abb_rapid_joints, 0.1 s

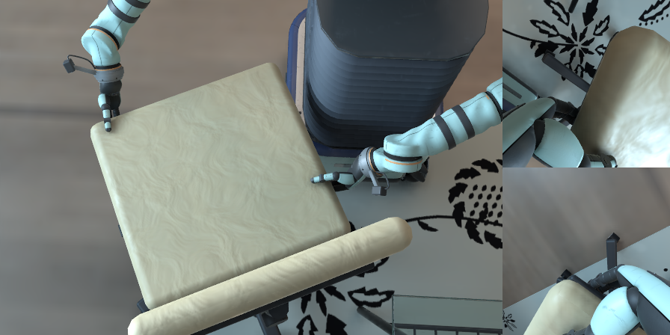R joints -11 37 17 54 -63 51 -125, 271 -592 441, 98 16 -10, -10 -2 -99, 58, tips 12 7 105, 17 79 107, 3 76 106. L joints 37 13 -60 76 58 -39 149, 369 -133 453, 7 -99 -13, 0 -13 99, 57, tips 21 -13 105, 17 -82 104, 5 -81 106. Torso joints 80. Camera 845 -227 1807, -35 -3 -94, -6 100 -1
T_ROB_R: MoveAbsJ [-10.5,36.8,17.4,53.7,-63.5,51.3,-124.7], vmax, fine, tool0;
T_ROB_R: g_MoveTo 57.6;
T_ROB_R: Set_thumb [12.3,7.0,104.7];
T_ROB_R: Set_index [17.4,78.7,106.7];
T_ROB_R: Set_middle [3.3,75.5,106.4];
T_ROB_L: MoveAbsJ [36.7,12.8,-59.5,75.8,58.1,-39.0,148.9], vmax, fine, tool0;
T_ROB_L: g_MoveTo 56.5;
T_ROB_L: Set_thumb [20.6,-12.8,104.5];
T_ROB_L: Set_index [17.3,-82.4,103.5];
T_ROB_L: Set_middle [5.5,-81.4,105.6];
Set_torso [80.3];

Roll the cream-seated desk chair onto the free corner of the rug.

T_ROB_R: MoveAbsJ [-11.5,36.9,17.7,53.3,-63.3,52.3,-125.5], vmax, fine, tool0;
T_ROB_R: g_MoveTo 42.2;
T_ROB_R: Set_thumb [17.6,45.4,94.6];
T_ROB_R: Set_index [16.2,65.5,107.8];
T_ROB_R: Set_middle [3.5,60.7,103.4];
T_ROB_L: MoveAbsJ [33.8,14.6,-61.3,81.4,55.7,-42.0,151.1], vmax, fine, tool0;
T_ROB_L: g_MoveTo 41.8;
T_ROB_L: Set_thumb [15.5,-43.3,95.4];
T_ROB_L: Set_index [17.0,-50.1,102.4];
T_ROB_L: Set_middle [3.7,-59.3,102.3];
Set_torso [81.1];
